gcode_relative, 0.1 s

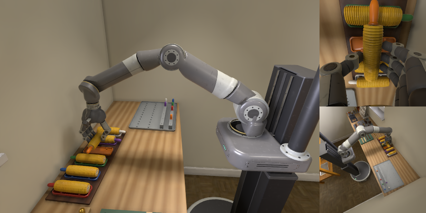R 776 -69 110, 5 -1 -100, 99 -10 5, 38, tips 0 -33 176, 30 28 178, 0 28 178, -30 29 178. Base. Camera 413 692 660, 4 -90 -43, -100 -4 1

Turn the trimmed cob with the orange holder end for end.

G91 G1 X-0.4 Y-0.1 Z0.1 A0.0 B0.0 C-9.6 S23.0
